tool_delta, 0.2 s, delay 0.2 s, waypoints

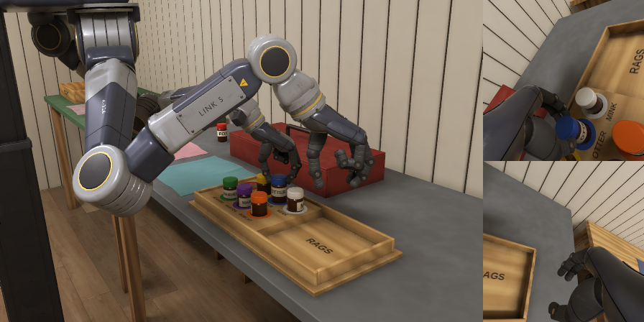R 150 272 702, 0 100 0, 98 0 18, 42, tips 15 18 124, 24 75 125, 6 76 125, -10 40 66, -21 39 60. L 77 383 1015, 0 100 0, -100 0 6, 29, tips 15 -25 124, 23 -69 125, 6 -69 125, -10 -43 56, -22 -42 51. Base. Camera 474, -1 32 95, 100 4 0

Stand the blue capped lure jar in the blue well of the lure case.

R501500500500500499500t500500500i500500500m500500500r500500500l499500499 L500501505501501499485t502471491i499516496m500515495r500500500l500500500 B500500500
